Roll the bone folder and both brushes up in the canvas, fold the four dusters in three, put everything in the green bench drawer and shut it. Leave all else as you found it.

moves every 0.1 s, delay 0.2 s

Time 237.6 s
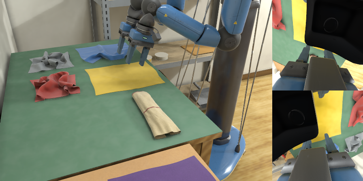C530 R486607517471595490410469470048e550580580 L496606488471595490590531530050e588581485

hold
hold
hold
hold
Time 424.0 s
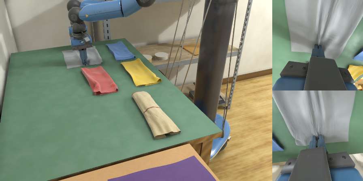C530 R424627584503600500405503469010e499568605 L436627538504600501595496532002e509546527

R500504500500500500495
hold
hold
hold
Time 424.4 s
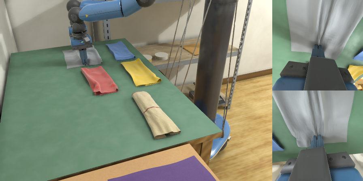C530 R424627583503600501405503469004e498568605 L436627538504600501595496532002e509546527

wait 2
R502496501499501501500 L502496500500501501500
R504488502499502502500 L504488500499502502500
R505483502499502502500 L506483500499502502500
R506482502499502502500 L507482501499502502500
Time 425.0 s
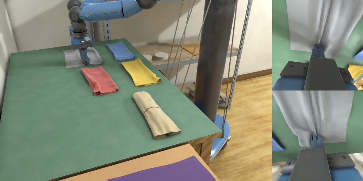C530 R424626584502600500405502469003e499569606 L436626538503600501595497531002e511548527

R507483503499502503500 L508483501499502503500
R507483503500502503500 L508484501499502503500
R508485503500501503500 L508485501499501503500
R509485503499500503500 L509485502499500503500
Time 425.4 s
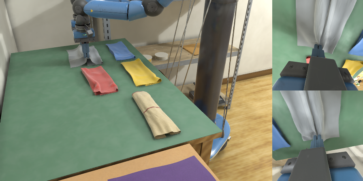C530 R427618585498600499404498472003e503571607 L439618539498600500596502528002e518556527

R510486504499500503500 L510485502498500503500
R511485504499500504500 L512486502498500503500
R512487505499500504500 L513487503499500503500
R512488505499500504500 L513488503499500504500
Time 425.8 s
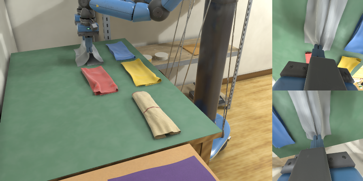C530 R430612586494600498404493473003e509573608 L442612540494600498596507527002e524561527

R512490505499500503500 L513490503498500504500
R514491505500500503500 L514492503498500503500
R514492506500500503500 L514492504499500502500
R515493506499500503500 L515493504499500502500
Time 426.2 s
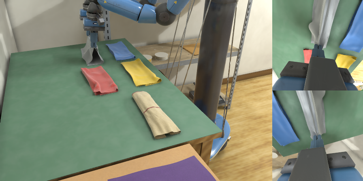C530 R436606587487599495405487473003e515576610 L449606541487599496595513527002e531566527

R516494506499500503500 L516494504499500503500
R515495505500500503500 L516495503499500503500
R509497504 L511498502
R503499502
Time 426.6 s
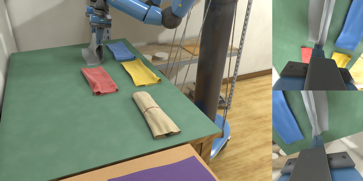C530 R442604589483598494405482473003e523578613 L454603543483599496595517527002e538570527

hold
hold
L499500499
hold
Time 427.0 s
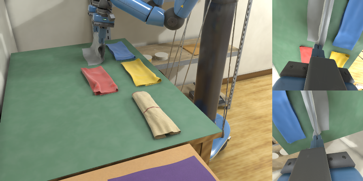C530 R445603590482598494406481473003e525579613 L457603544482598496595518527002e541571527

hold
hold
R500506501501501499500 L500506499499499499500
R501511502502501497500 L501512500499499497500
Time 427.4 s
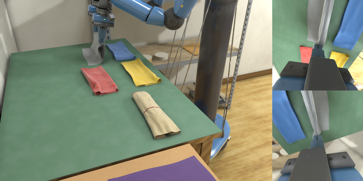C530 R445603590482598494406481473003e525579613 L457602544482598496595518527002e541571527

R500512502502500497500 L500512500500500497500
R497510501501500497500 L497510499501500497500
R493508499501500497500 L494509497
R490507498501500498500 L491508496500500498500
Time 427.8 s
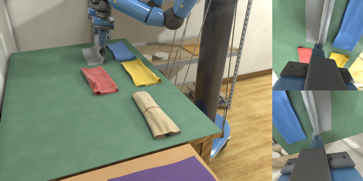C530 R445607590486599496405485473003e525579613 L457607544485599495595515527002e540571528

R488507497501500498500 L488507495500500497500
R487507497501500498500 L487507495500500497500
R487507498501500498500 L488507495501500497500
R488507498501500498500 L489507495
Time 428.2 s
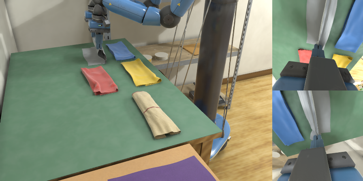C530 R442610589489599497404488473003e521578612 L454609543489599496595512527002e536569527

R489507498501500497500 L490507496500500498500
R490507498502500497500 L491508496500500497500
R490508498 L491508496500499497500
R490508498501500498500 L490508496500499498500
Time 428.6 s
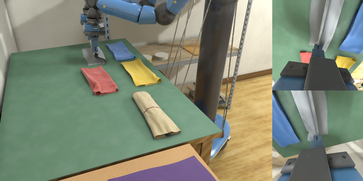C530 R437613588494600498404493473003e515576610 L449613542493600498596507527002e531566527

R491508498501500497500 L490508496501500498500
R490508498501500498500 L490508496501500497500
R490508498501500498500 L491508496500500497500
R490508498501500498500 L491508496500500498500
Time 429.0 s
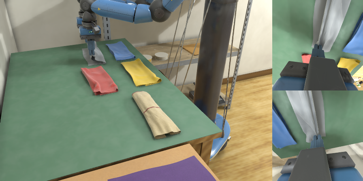C530 R433616587497600499404497472003e510574609 L444616540497600499596504528002e526562527

R491508498501501498500 L491508496501500498500
R491508498501501498500 L491508496501500497500
R491508498501500498500 L492508496500500497500
R491508498501500498500 L491509497500500498500
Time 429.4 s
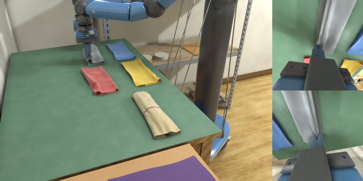C530 R429620586501600500404501473003e505572608 L440620539500600500596500528002e520557527

R491508498501500498500 L491509497500500498500
R491508498501500498500 L493508497501500498500
R494505499 L496504498
L499501498
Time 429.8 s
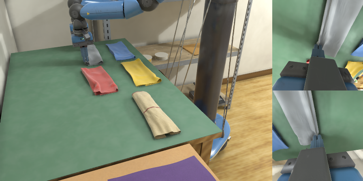C530 R425624584504600501404504473003e500569606 L437624538504600500596496528002e513550527

hold
hold
hold
R498501500501499501507 L499501499499500500510
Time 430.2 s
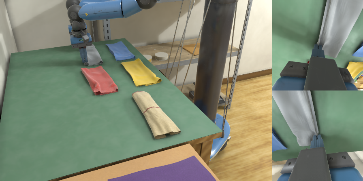C530 R424624584505600501404505473003e498568605 L436624538504600501596495528002e511548527

R497501500500499502515 L497501498499500501516
R497501499 L497501498
R497501499500500502518 L497501498499500502519
R494500498500500503500 L494501498499500503500
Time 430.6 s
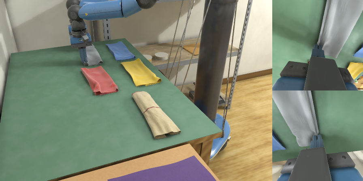C530 R423625584503600501404503472007e498568605 L435625538503600501596497528005e510547527

R490501498499500503500 L491501497499500503500
R488501497499500503500 L488500496499500503500
R488500497499500503503 L488500496499500503503
R488499497499500503500 L489499496499500503500
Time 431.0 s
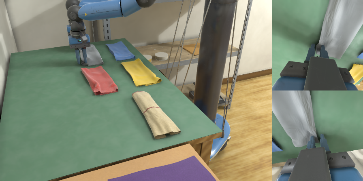C530 R420625583499600500404499472021e498567605 L432625537500600499596501528021e509546527

R490498497499500503500 L491498496499500503500
R495495498499500504500 L494496497499500504500
R498491499498500506500 L497492499498500506500
R500485500498500507500 L500485500498500507500
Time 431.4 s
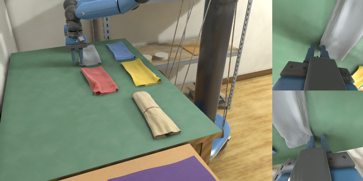C530 R415625582495600499404495472024e495566605 L428625535495600498596505528024e506542527

R501479501498500507500 L502479501498500507500
R504474501498500507500 L504474502498500507500
R505472501498500506500 L505473502498500506500
R504482501499500503500 L504482501
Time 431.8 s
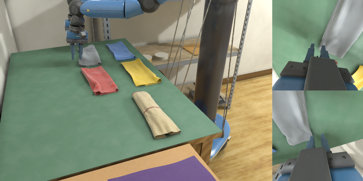C530 R415617582485599496405484473024e500569606 L428617535485599495595516527024e514552526

R501494500500500501500
L499500500500500500500
R499501500
hold
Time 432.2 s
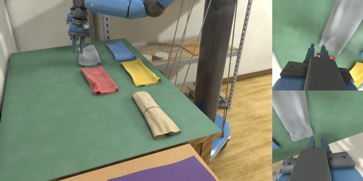C530 R417611582480598495406479473024e503571607 L429611535481598494594520527024e519557527

hold
L501498500
hold
hold
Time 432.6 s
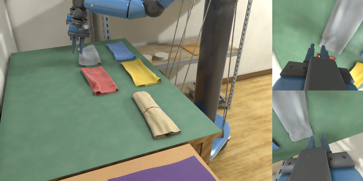C530 R416611582480598495406479473024e503571607 L429611535481598494594520527024e519556527

hold
B496500500
B485500500
B469499500
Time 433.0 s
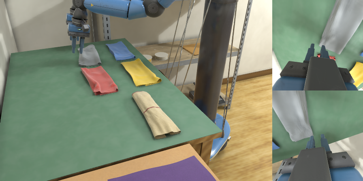C530 R416611582480598495406480473024e503571607 L429611535481598494594520527024e519557527

B455499500
B447499500
B444499500
B447499501
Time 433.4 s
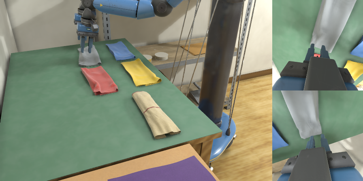C530 R429612587481598495406480473024e514571611 L442612540481598494594520527024e530557531

B456499501
B469499500
B485500500
hold
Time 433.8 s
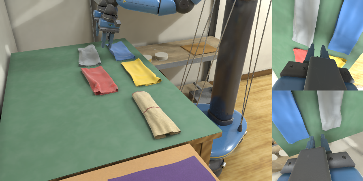C530 R451610596480598495406479473024e536571619 L464610549480598493594521527024e552557539

hold
hold
hold
hold
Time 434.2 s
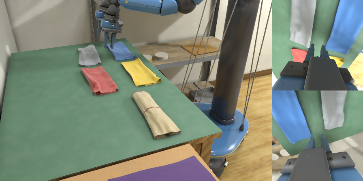C530 R452611596480598495406480473024e539571621 L464611549481598494594520527024e555557540

hold
hold
hold
hold
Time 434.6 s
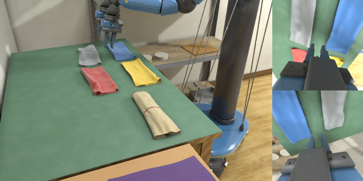C530 R453611596480598495406479473024e539571621 L465611549481598494594520527024e555557540

L502500499
L516496495499499502500
L530494491499499505500
L537494489498499506500
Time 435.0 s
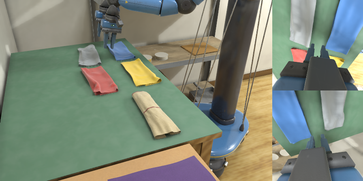C530 R452611596480598495406480473024e539571621 L466611548480598493594521528024e556557540

L537495488498498505503
L535497488498498505500
L534498489498498505500
L535498490498498505500
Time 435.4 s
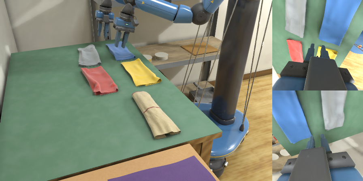C530 R453611596480598495406479473024e539571621 L481608544472596491591529529024e572569538

L535498490498499505500
L534499490498499505500
L533499490498498505500
L533500490498499505500
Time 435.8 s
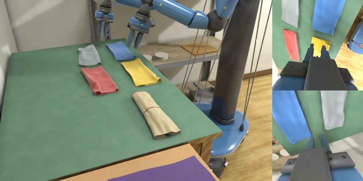C530 R452611596480598495406480473024e539571621 L496607539465593488588537530027e590577535

L533502490498499506503
L535506490498499507500
L537509490497500507500
L537512490497500507500
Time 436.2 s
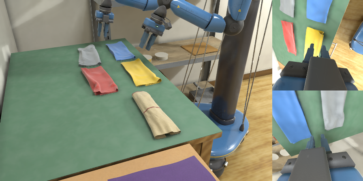C530 R452611596480598495406480473024e539571621 L510608534457589484583546531027e608580532

L537516491497500507500
L534519491497500508500
L531521492497500508500
L526522493497500507500
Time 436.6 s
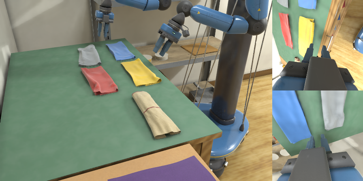C530 R452611596480598495406480473024e539571621 L527614530447583481578556529030e632579528

L520523494497500507500
L513526495498500506500
L508529496498500505500
L505533497498500504500
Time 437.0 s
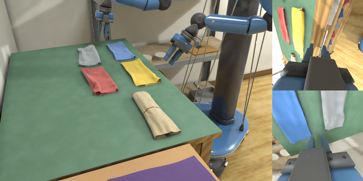C530 R452611596480598495406479473024e539571621 L536622527439576478572565526030e650574524

L503534499499500504500
L502522500
L501507500
hold
